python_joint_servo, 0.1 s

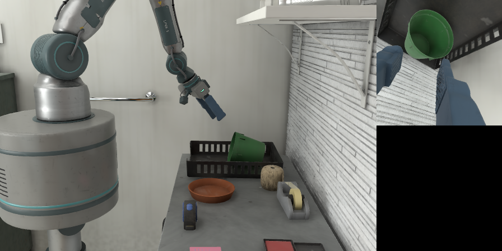R joints -1 36 125 44 -21 -26, 596 -57 206, 54 -24 -81, 35 94 -5, 52. Torso joints 371. Camera -410 -1050 518, 64 73 -24, 75 -66 0
arm.servo_j([-0.009, 0.633, 2.186, 0.768, -0.366, -0.460])
arm.gripper.move(0.052)
torso.move(0.371)

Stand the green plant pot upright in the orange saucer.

arm.servo_j([-0.055, 0.745, 2.174, 0.884, -0.575, -0.552])
arm.gripper.move(0.045)
